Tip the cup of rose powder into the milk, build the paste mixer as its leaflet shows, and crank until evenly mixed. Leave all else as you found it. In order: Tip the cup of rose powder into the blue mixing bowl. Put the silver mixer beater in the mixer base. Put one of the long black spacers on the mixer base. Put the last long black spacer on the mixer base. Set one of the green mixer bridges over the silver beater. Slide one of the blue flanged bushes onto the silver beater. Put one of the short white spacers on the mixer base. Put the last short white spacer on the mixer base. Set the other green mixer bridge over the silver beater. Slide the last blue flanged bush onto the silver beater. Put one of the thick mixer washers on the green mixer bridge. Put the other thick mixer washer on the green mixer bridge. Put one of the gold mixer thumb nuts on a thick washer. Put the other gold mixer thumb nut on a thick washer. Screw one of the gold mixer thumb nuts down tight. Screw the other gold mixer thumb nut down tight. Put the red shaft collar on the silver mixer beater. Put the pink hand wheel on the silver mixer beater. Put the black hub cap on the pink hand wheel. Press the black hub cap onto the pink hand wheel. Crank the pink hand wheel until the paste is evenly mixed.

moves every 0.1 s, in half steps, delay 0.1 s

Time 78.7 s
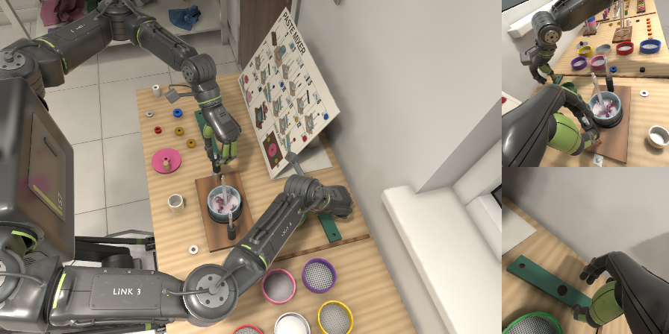C558 R555714352502600502595498531042t515519624i523575625m506575625r490540566l478539560e483654284 L481693378482595473423503563017t516469624i524438625m506438625r490458558l479459553e414648457

L499552498
L499546498
L498538499
L498528499
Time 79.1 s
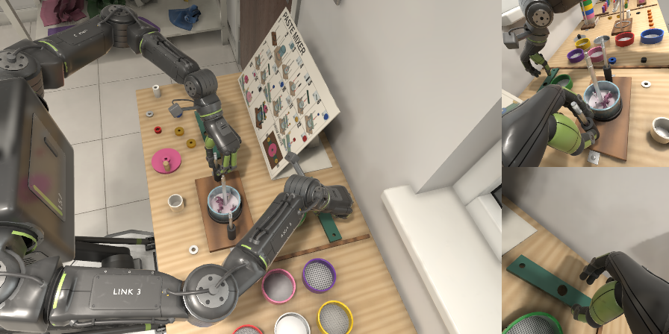C558 R555714352502600502595498531042t515519624i523575625m506575625r490540566l478539560e483654284 L481704378482595473423503563016t516469624i524438625m506438625r490458558l479459553e414653456

L498518499
L499508498
hold
hold
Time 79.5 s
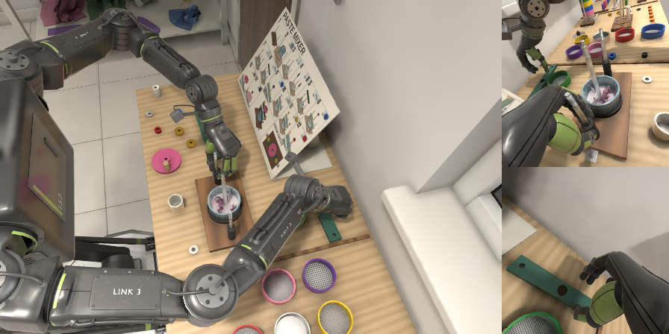C558 R555714352502600502595498531042t515519624i523575625m506575625r490540566l478539560e483654284 L481706378482595473423503563016t516469624i524438625m506438625r490458558l479459553e414654456

hold
R499504498502500501500 Lt500498500i500501500m500501500
R499512498 Lt501500500i500501500m500501500
R499522496 Lt500502500i500498500m500498500
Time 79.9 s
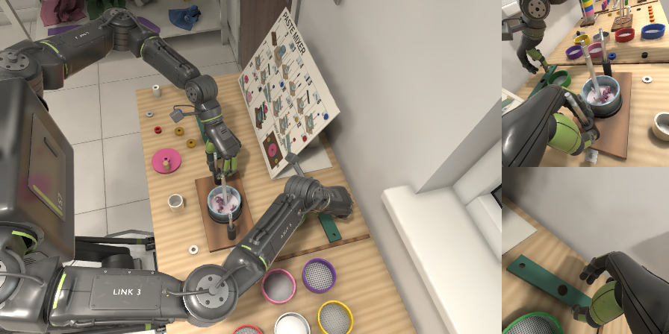C558 R555715352501600502595498531042t515519624i523575625m506575625r490540566l478539560e483655284 L481706378482595473423503563017t516470624i524438625m506438625r490458558l479459553e414654456

R499528496 Lt500504500i500496500m500495500
R497526497 Lt500507500i500492500m500492500r500500502l500500502
R497522497 L498496499t499505500l500502503
R499514498 L498486499l501502503
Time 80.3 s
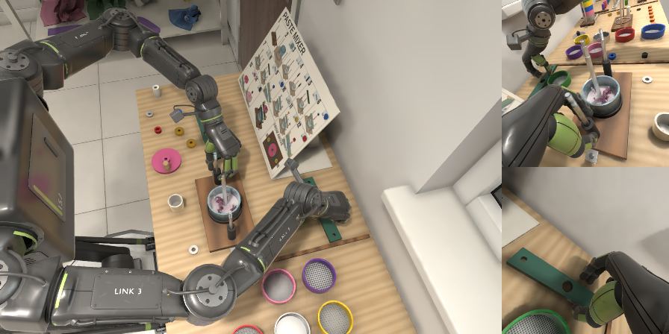C558 R555721352501600502595498531042t515519624i523575625m506575625r490540566l478539560e482658285 L481706378482595473423503563031t516476624i524431625m506430625r490458560l478460555e414654456

R499506498t500506500i500495500m500495500 L499472498r500500502l501502503
Rt500502500i501500500m500499500 L499448498
R499500498t500507499i500498499m500497499r500500499l501500499 L498428499r500500502l500500502
Rt501512498i499495499m500495499r500500497l501500497 L498416499r499500502e505462505
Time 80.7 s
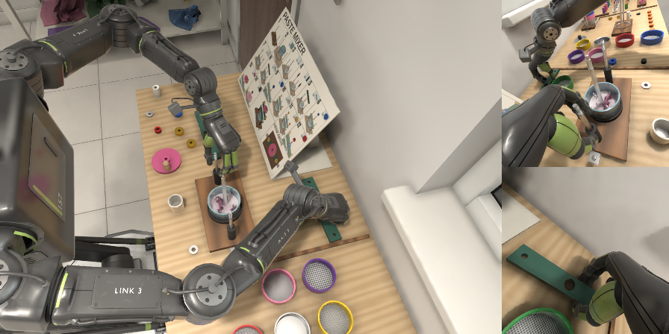C558 R555722352501600502595498531037t515521624i524573625m506573625r490540566l478539560e482659285 L481698378482595473423503563032t515477624i524430625m506429625r490459562l479462557e414651456

Rt501516497i499492499m500493498 L498414499t500506500i499494500m500494500l500500501e507458504
Rr500500497l501500497 L491422510502500501500r500500502l500500501
Rt501513497i500493499m500493498r500500497 L481436526504500499500l500500501
Rr500500497l500500498 L468458551505498495500
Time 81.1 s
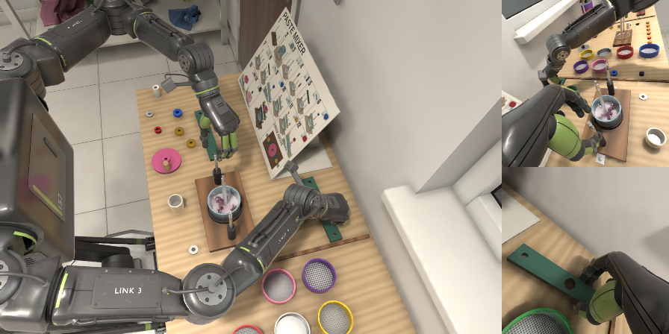C558 R555722352501600502595498531030t515526624i523570625m506571624r490540563l479539556e482659286 L479681380483595474423503563043t515482624i523425625m506424625r490459564l479461559e413643458

Rt501513497r500500497l500500498 L456480571508498494500r500501501
Rr500500497l500500498 L449492584510498494500
L446498587510498494500r500501501
Rr500501498l500501498 L446506587510498494500
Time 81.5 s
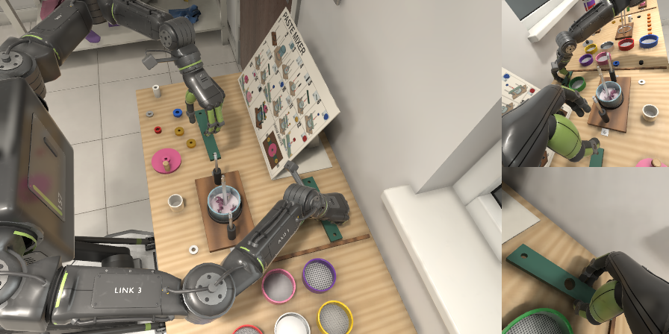C558 R555722352501600502595498531029t515526624i524570625m506570624r491540559l479540554e482659286 L470677397488597480421503562044t515483624i523424625m506423625r490459565l479461559e398640464

L448514586510498494500
L451528582510498494500
Ri499493499r499501499l500501499 L452542578510498494500
L454554573510498494500
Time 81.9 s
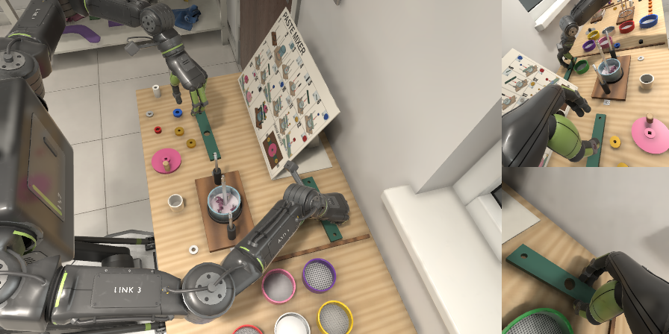C558 R555722352501600502595498531029t515526624i524570625m506570624r491541558l479541552e482659286 L459682417493599487420502561044t515483624i523424625m506423625r490460566l479461559e377637467

L457564567512498495500
Rr500501499l500501499 L463570562512496495500
L464574559510496494500
L465572555510498494500
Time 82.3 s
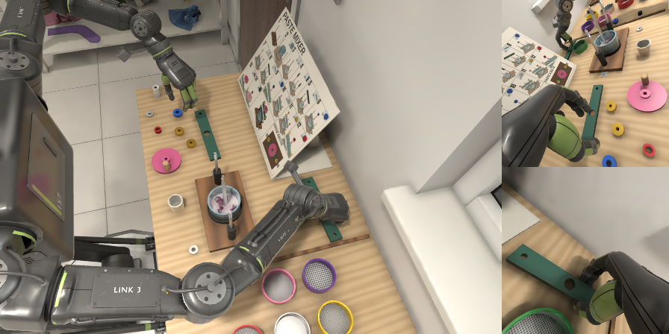C558 R555722352501600502595498531029t515526624i524570625m506570624r490542556l478542551e482659286 L449699434498600495419501559044t515483624i523424625m506423625r490460566l479461559e360634465

L469564548510498494500
L479546534507498496500
L487528519505500497500
L494512509502500499500
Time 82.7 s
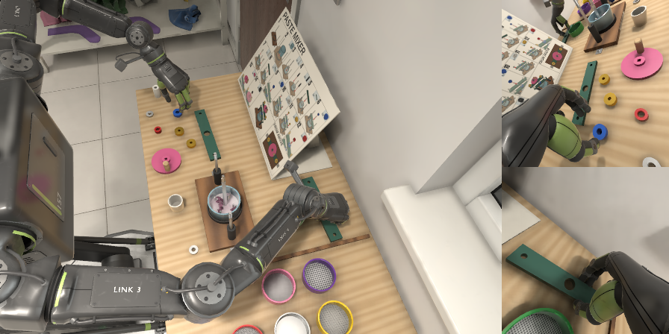C558 R555722352501600502595498531029t515526624i524570625m506570624r490542556l478542551e482659286 L444710442501600500419500558044t515483624i523424625m506423625r490460566l479461559e357633464

hold
hold
L499496498
hold
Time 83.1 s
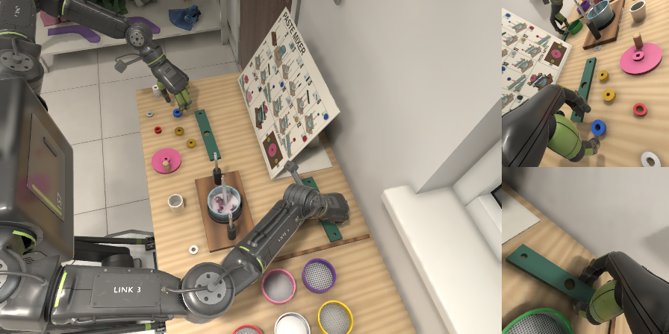C558 R555722352501600502595498531029t515526624i524570625m506570624r490542556l478542551e482659286 L444711443501600501419500558044t515483624i523424625m506423625r490460566l479461559e357633464

hold
hold
L501496496
hold
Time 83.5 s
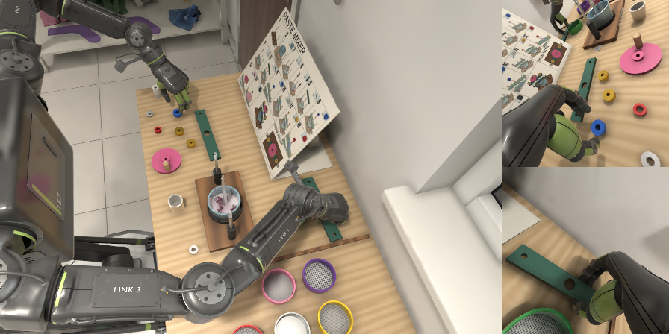C558 R555722352501600502595498531029t515526624i524570625m506570624r490542556l478542551e482659286 L444711443501600501419500558044t515483624i523424625m506423625r490460566l479461559e357633464

hold
hold
R497492497 L499504498
R495480495 L499512498
